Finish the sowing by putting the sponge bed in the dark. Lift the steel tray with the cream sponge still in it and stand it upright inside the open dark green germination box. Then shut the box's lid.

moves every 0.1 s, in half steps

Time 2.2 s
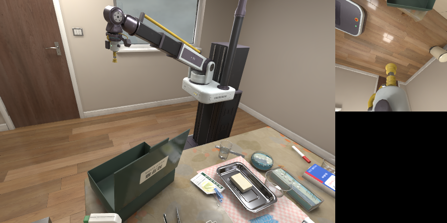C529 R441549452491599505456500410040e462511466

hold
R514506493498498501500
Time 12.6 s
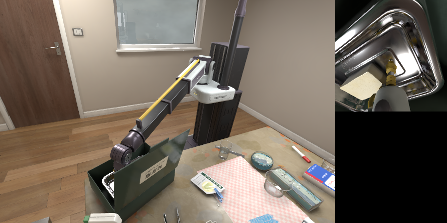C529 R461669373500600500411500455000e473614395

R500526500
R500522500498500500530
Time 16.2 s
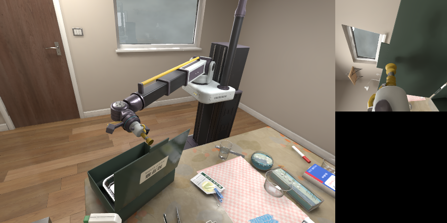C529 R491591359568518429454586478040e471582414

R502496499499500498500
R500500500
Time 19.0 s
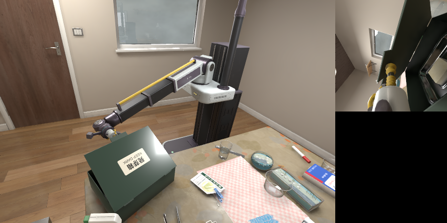C529 R452625399569487429473587459040e438624448

R467588533525500525500
R475582525521498522500
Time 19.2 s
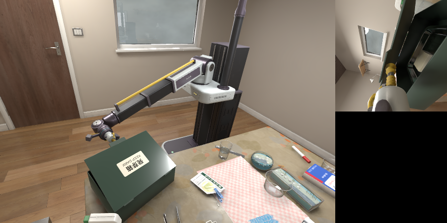C529 R449635402570500428466588466040e434627452

R483570516518498519500
R490554508515500514500
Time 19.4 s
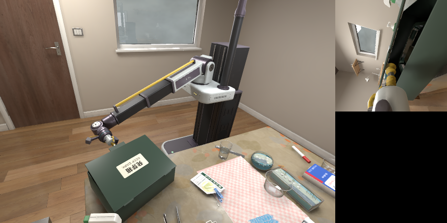C529 R447642404570509429461587472040e432630453

R495544505512500511500
R497540505510500511500
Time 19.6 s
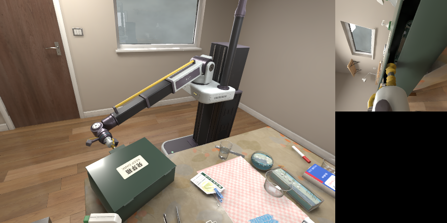C529 R447647404569514429457587475040e432632453

R497538503510500511500
R498536501510500511500
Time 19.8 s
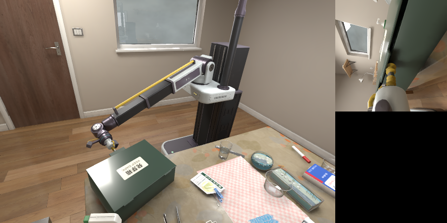C529 R447651404569519430454586478040e432633454

R495532503512500511500
R491526510512500511500
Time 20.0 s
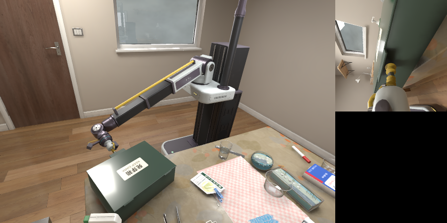C529 R446654405568525431450585482040e432634453

R477516525513500514500
R464506536516502517500
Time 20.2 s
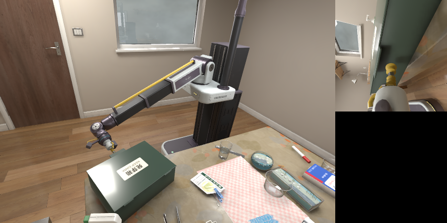C529 R443656408566533432446583487040e430633455

R467496531517504523500
R480488520516504527500
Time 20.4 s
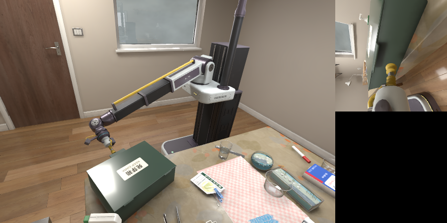C529 R440655411561543434438578493040e429629458

R488484514517506531500
R488484514516508533500
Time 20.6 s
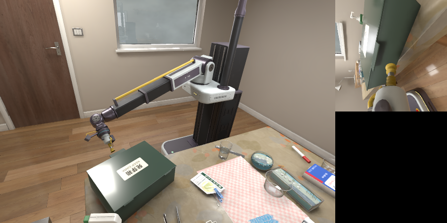C529 R438653413554554435429571499040e430623459

R489482512516508533500
R489484512518508534500
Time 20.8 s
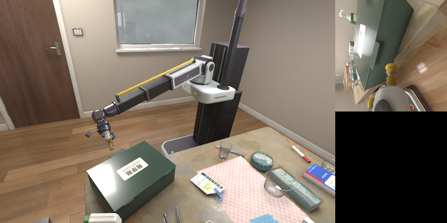C529 R437651414545564438421561506040e434616460

R489484510516508533500
R489482512516508533500
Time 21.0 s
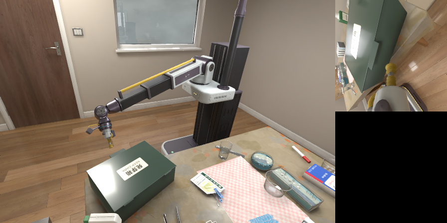C529 R436650415535573441414550512040e437611460

R489482512516508533500
R489484512516508533500
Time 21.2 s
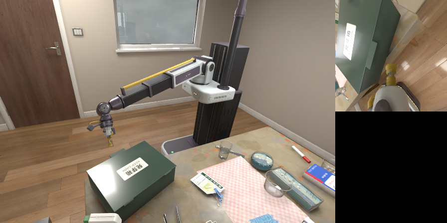C529 R435648417523580445409538517040e441605459

R489484512517508531500
R489484512517508531500
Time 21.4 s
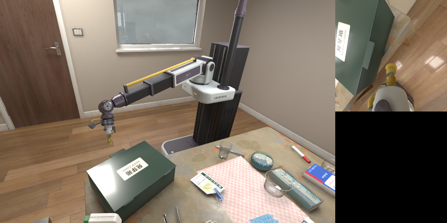C529 R433646418512586450406526522040e445601459

R491486510513508528500
R494488507511506521500
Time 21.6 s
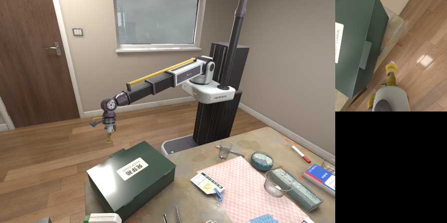C529 R433644419502589454405516526040e449599458

R495494503507502512500
R498498501
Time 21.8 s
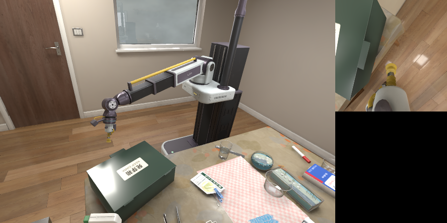C529 R432644419499590456404512526040e451597457

hold
hold
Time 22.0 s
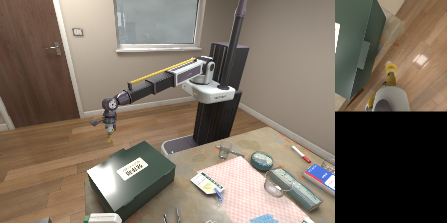C529 R432644419499590456404512526040e451597457

hold
hold
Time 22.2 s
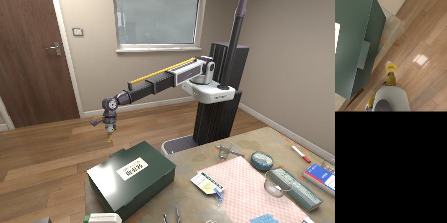C529 R432644419499590456404512526040e451597457

hold
hold
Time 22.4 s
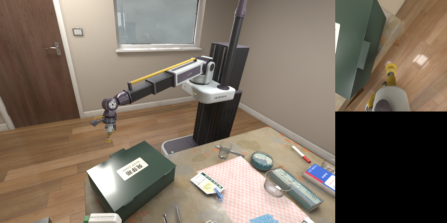C529 R432644419499590456404512526040e451597457

hold
hold
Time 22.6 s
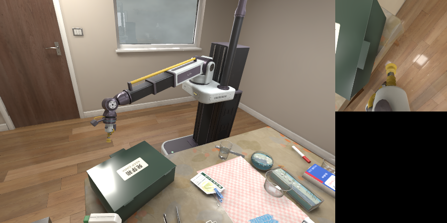C529 R432644419499590456404512526040e451597457

hold
hold
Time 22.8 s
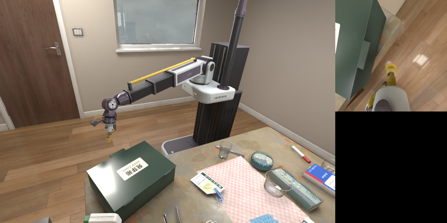C529 R432644419499590456404512526040e451597457

hold
hold
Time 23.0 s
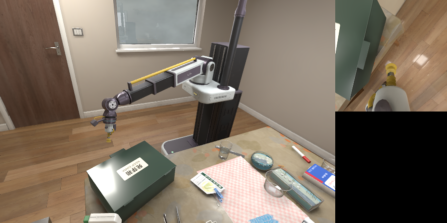C529 R432644419499590456404512526040e451597457

hold
hold
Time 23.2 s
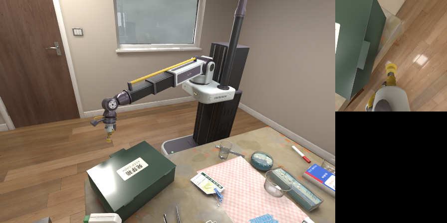C529 R432644419499590456404512526040e451597457

done
